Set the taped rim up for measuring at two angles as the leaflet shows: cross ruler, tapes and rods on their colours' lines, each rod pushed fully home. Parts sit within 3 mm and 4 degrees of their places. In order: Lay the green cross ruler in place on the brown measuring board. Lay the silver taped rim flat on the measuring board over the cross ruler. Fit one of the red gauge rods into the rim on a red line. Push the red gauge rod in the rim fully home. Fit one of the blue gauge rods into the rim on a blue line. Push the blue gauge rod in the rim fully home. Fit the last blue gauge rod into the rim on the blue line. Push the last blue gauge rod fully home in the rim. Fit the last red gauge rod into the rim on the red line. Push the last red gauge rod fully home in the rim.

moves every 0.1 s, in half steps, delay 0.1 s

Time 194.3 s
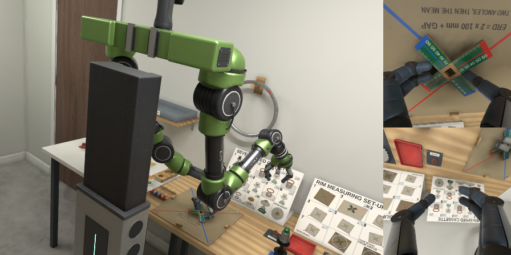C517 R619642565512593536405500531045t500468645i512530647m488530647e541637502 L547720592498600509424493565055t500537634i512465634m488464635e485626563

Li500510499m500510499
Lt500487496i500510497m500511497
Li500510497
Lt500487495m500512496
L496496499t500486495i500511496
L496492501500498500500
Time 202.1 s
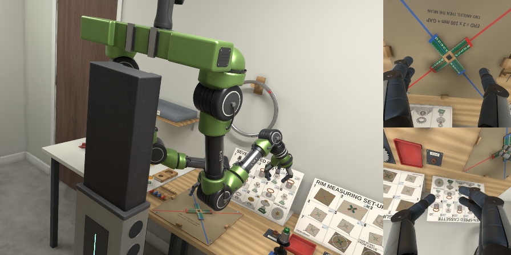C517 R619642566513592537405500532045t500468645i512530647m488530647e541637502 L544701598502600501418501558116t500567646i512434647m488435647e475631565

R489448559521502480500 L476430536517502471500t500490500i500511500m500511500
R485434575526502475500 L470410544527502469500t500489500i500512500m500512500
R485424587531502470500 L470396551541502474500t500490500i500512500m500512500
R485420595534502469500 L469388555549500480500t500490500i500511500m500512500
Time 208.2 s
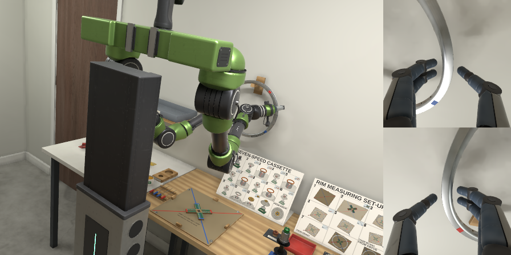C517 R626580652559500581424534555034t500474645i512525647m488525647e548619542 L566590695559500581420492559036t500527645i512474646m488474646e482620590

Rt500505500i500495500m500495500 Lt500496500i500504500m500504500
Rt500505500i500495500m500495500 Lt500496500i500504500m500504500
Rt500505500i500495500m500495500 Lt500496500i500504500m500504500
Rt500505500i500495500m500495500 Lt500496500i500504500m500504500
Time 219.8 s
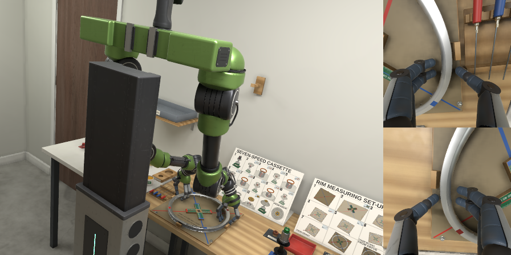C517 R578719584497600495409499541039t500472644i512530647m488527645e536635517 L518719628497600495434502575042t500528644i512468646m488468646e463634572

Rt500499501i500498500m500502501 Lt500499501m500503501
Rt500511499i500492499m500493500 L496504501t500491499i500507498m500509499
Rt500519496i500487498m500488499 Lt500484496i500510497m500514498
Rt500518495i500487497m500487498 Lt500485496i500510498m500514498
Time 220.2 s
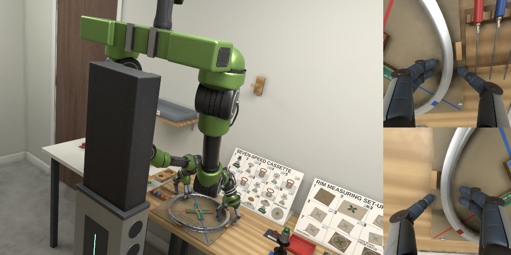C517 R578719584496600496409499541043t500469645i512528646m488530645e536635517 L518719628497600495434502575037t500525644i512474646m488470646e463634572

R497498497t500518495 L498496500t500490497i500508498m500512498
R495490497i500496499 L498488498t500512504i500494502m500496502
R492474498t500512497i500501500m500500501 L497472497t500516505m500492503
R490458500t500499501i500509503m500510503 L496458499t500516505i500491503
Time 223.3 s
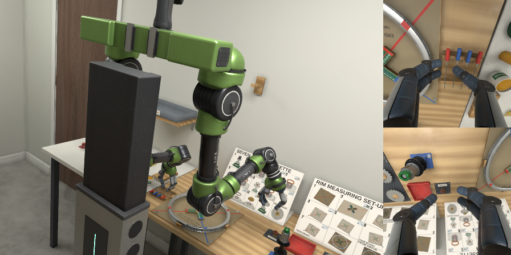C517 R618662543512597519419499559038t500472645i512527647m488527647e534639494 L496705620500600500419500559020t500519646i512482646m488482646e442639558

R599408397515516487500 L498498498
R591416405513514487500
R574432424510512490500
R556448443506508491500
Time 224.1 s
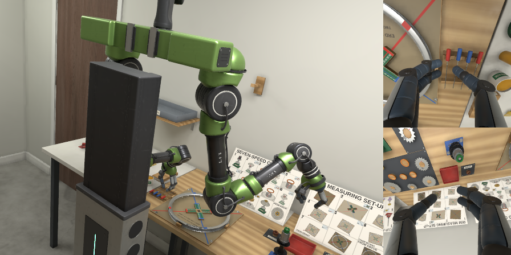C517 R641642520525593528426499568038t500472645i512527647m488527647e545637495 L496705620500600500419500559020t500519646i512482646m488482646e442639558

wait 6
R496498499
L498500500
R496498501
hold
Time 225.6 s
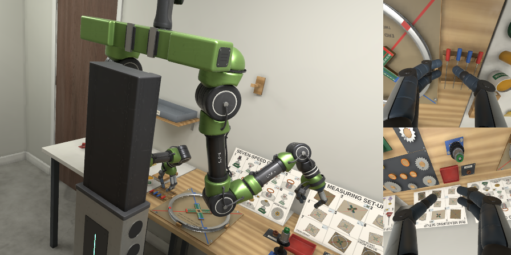C517 R641642520525593528426500568038t500472645i512527647m488527647e545637495 L496705620500600500419500559020t500519646i512482646m488482646e442639558

R498498500 L527510561517500498500
L537514580523500497500
L548518597530500496500
L551522602530500494500
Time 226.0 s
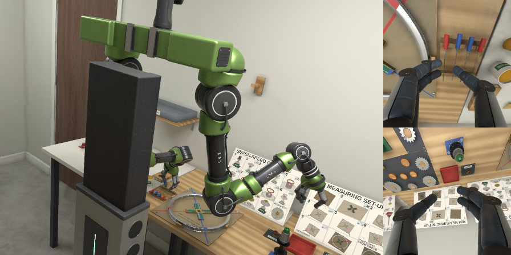C517 R641642520525593528426500568038t500472645i512527647m488527647e545637495 L502707631501599510419495558020t500519646i512482646m488482646e449638564

L547526594528500496500
L536530578524500495500
L523534552517500498500
L510534527511500498500
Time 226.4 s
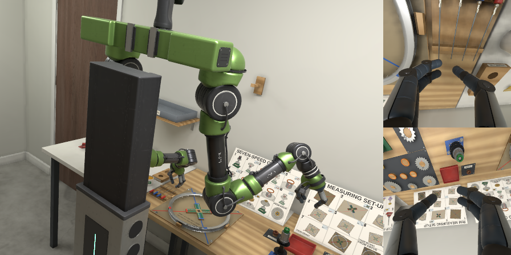C517 R641642520525593528426500568038t500472645i512527647m488527647e545637495 L510712647504597525419488557020t500519646i512482646m488482646e458636571

L501526506
L493518492
L489508485502500498500
L484502480
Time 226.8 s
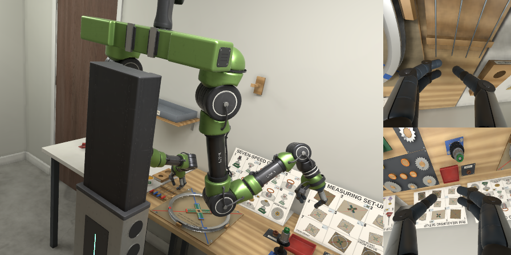C517 R641642520525593528426500568038t500472645i512527647m488527647e545637495 L510716648504596529419486557020t500519646i512482646m488482646e459635572

L482500478
L482498480
L487494483
L489488487
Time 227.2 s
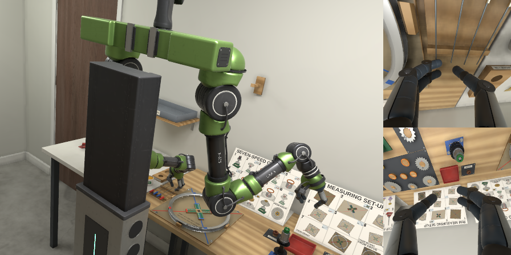C517 R641642520525593528426500568038t500472645i512527647m488527647e545637495 L508716645504596529419486557020t500519646i512482646m488482646e455637569

L491478486498500500500
L486474479496500501500
L478472460489500502500
L466476439483500502500
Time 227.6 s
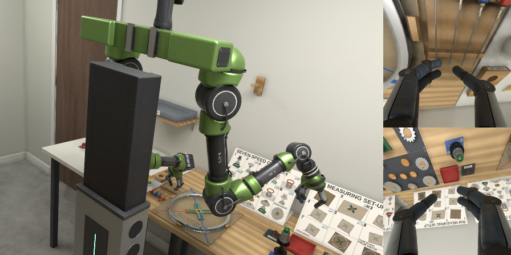C517 R641642520525593528426500568038t500472645i512527647m488527647e545637495 L506712641504596527419487557020t500519646i512482646m488482646e452638566

L453486416477500503500
L445496400473500502500
L444502393470500504500
L446504400470500504500
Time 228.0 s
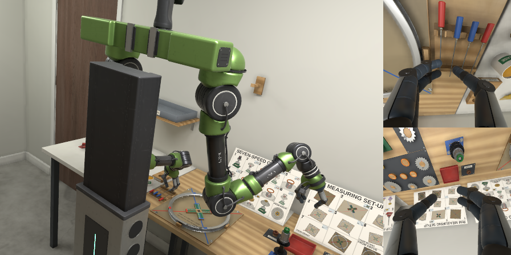C517 R641642520525593528426500568038t500472645i512527647m488527647e545637495 L497711625502599512419494558020t500519646i512482646m488482646e442639558

L457504417477500503500
L467504437481500502500
L480502463
hold
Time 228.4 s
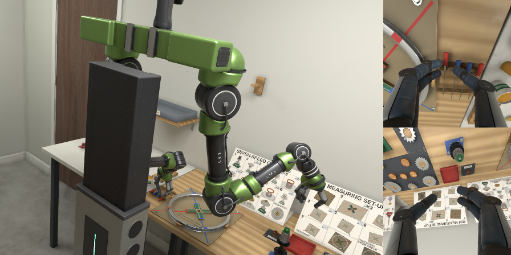C517 R641642520525593528426500568038t500472645i512527647m488527647e545637495 L491712613500600501419500559020t500519646i512482646m488482646e436639553

hold
hold
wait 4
L498500500
hold
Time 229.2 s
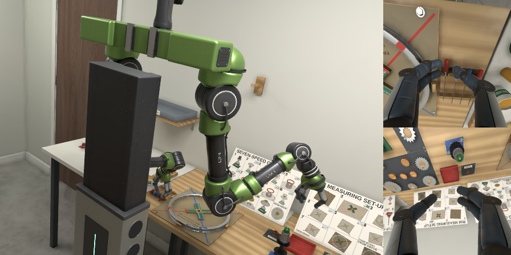C517 R641642520525593528426500568038t500472645i512527647m488527647e545637495 L491712613500600500419500559020t500519646i512482646m488482646e435639553

hold
L498506500
L500514500502500498500
L500522498505498497500
L500526498
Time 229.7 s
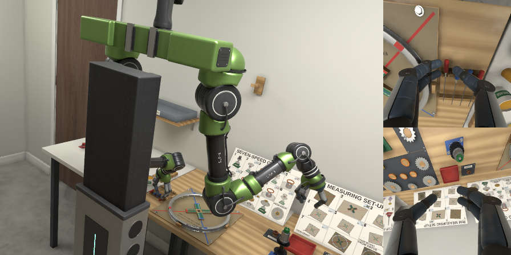C517 R641642520525593528426500568038t500472645i512527647m488527647e545637495 L491714613501600501419500558020t500519646i512482646m488482646e435639553

L498526498
L498522500502500498500
L500518500
L498512500
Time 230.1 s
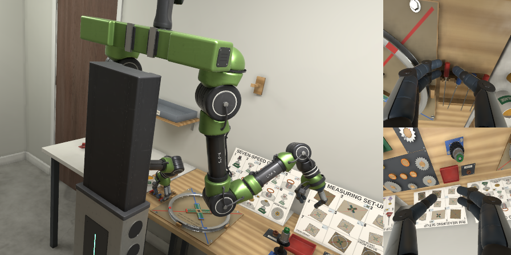C517 R641642520525593528426500568038t500472645i512527647m488527647e545637495 L491718613502600503418500558020t500519646i512482646m488482646e436639554

hold
L498502500
hold
Lt500495500i500504501m500504501
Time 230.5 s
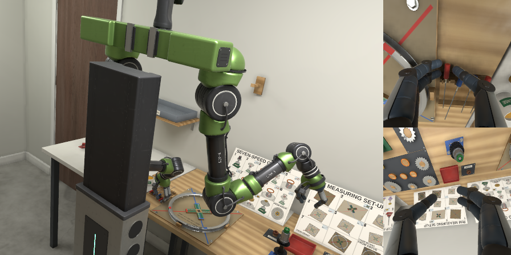C517 R641642520525593528426500568038t500472645i512527647m488527647e545637495 L491719613502600503419500558020t500519646i512482646m488482646e436639554

hold
Lt500494500i500505500m500504500
Lt500494500i500506500m500506500
Lt500495500i500506500m500506500
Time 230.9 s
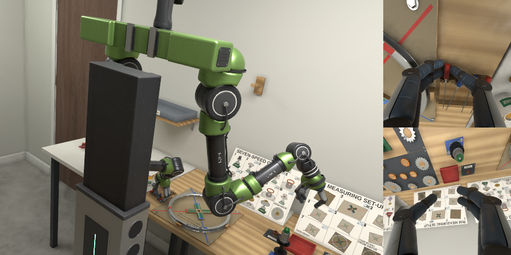C517 R641642520525593528426500568038t500472645i512527647m488527647e545637495 L491719613502600503419500558010t500513646i512487647m488486647e436639554

Lt500499500i500503500
Lt500496498i500503498m500502498
Lt500493496i500505497m500504497
Lt500489495i500507497m500505497
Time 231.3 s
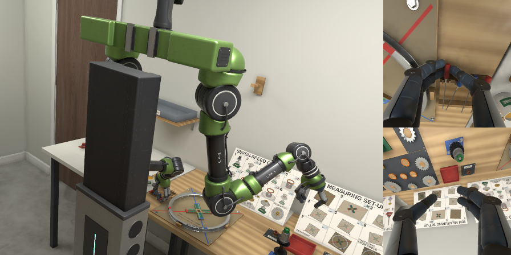C517 R641642520525593528426500568038t500472645i512527647m488527647e545637495 L491719613502600503419500558007t500512646i512488647m488487647e436639554

Lt500491496i500507497
Lm500507498
hold
hold
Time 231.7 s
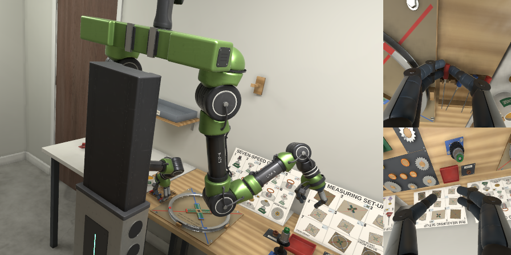C517 R641642520525593528426500568038t500472645i512527647m488527647e545637495 L491719613502600503419500558006t500511645i512488647m488488647e436639554

hold
L498494500
L498486500
L497474497500504500500
L491464494500508500500
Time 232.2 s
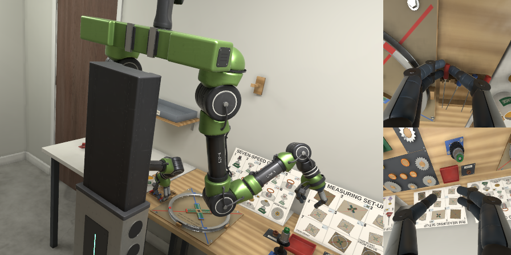C517 R641642520525593528426500568038t500472645i512527647m488527647e545637495 L491717613502600503419500558006t500511645i512488647m488488647e435639553

L483460486500522500500
L472462479498536500500
L458472468498556502500
L446482459498572502500
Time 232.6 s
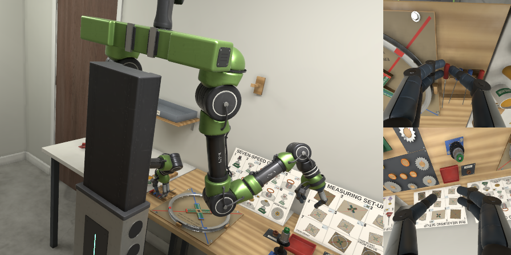C517 R641642520525593528426500568038t500472645i512527647m488527647e545637495 L488711611502600502428500569006t500511645i512488647m488488647e428639548

L437492451499586504500
L433498450500590502500
L435498453500588502500
L440500456500580502500
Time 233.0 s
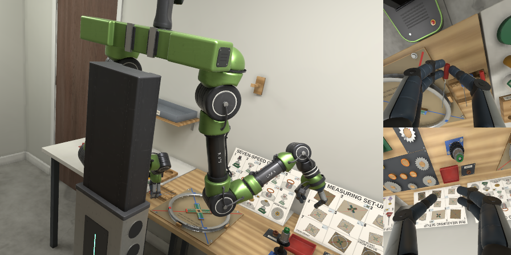C517 R641642520525593528426500568038t500472645i512527647m488527647e545637495 L478710603500600500470500595006t500511645i512488647m488488647e411634537

L453498465502564502500
L465500472502548500500
L479498485502528500500
L490500492
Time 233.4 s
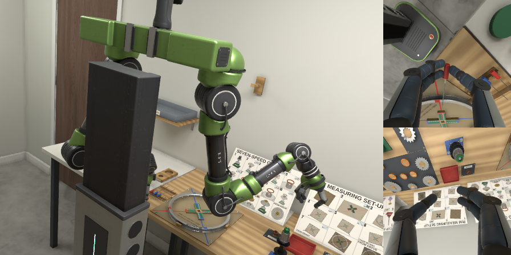C517 R641642520525593528426500568038t500472645i512527647m488527647e545637495 L470710597499600500507500600006t500511645i512488647m488488647e403629528

hold
hold
hold
hold
hold
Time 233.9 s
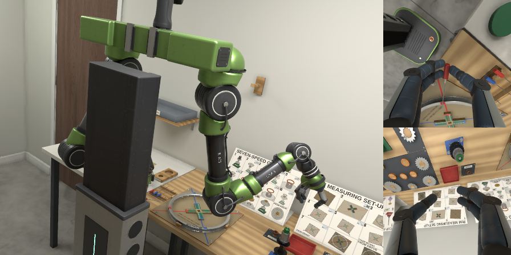C517 R641642520525593528426500568038t500472645i512527647m488527647e545637495 L469710596499600500510500599006t500511645i512488647m488488647e403629528

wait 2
L500508500
L500518500500498500500
L502528500500496502500
L502534498
L502534498500496502500
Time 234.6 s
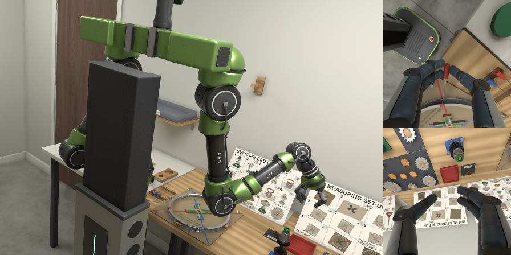C517 R641642520525593528426500568038t500472645i512527647m488527647e545637495 L469713597498600500509500600006t500511645i512488647m488488647e404630530

L502528498
L506518499
L511510498
L513504497
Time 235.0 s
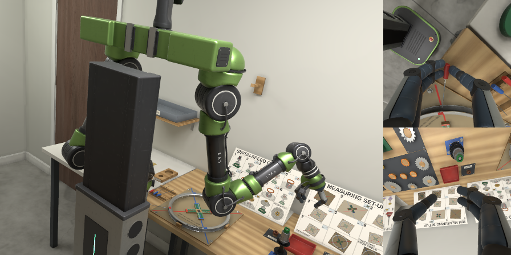C517 R641642520525593528426500568038t500472645i512527647m488527647e545637495 L471718596498600500507500600006t500511645i512488647m488488647e405631532

L515500497
L513498499
L511498498
L506500499
